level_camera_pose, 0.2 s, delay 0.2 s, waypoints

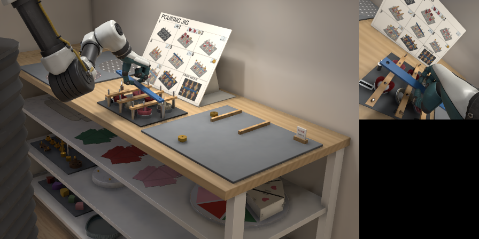R -142 550 1645, 0 100 0, 80 0 60, 7, tips 18 31 107, 20 61 109, 7 45 63, -10 43 56, -22 42 51. Base. Camera 1447, 1 38 92, 100 -1 0
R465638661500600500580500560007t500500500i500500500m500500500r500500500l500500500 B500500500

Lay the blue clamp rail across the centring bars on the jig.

R465640670500600500578500562000t501510495i501487492l501499501 B500499500
